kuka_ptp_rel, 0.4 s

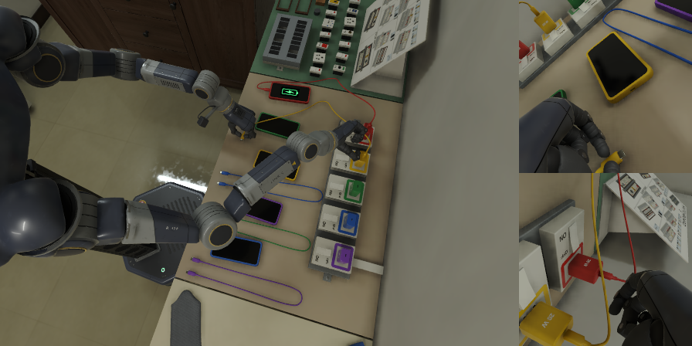R joints 14 54 -42 46 3 -30 -42, 794 -228 127, 64 -59 -49, 65 76 -6, 25, tips 16 19 106, 16 75 107, 6 43 75, -10 40 66, -22 39 60. L joints 35 42 -81 85 45 -55 -2, 502 25 13, -3 -2 -100, -69 72 0, 2, tips 22 -33 108, 19 -54 108, 7 -46 62, -10 -43 56, -22 -42 51. Torso joints 577. Base. Camera 373 -460 920, 12 34 -93, 90 -42 -4

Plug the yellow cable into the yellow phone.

R: GRIP(24.5)
L: PTP_REL {A1 0.00, A2 -0.74, A3 -0.46, A4 -0.40, A5 -1.16, A6 0.81, A7 -0.03}
L: GRIP(0.0)
L: SET_thumb({thumb_x -0.3, thumb_y 9.3, thumb_z 6.1})
L: SET_index({index_x -1.3, index_y -7.8, index_z 4.7})
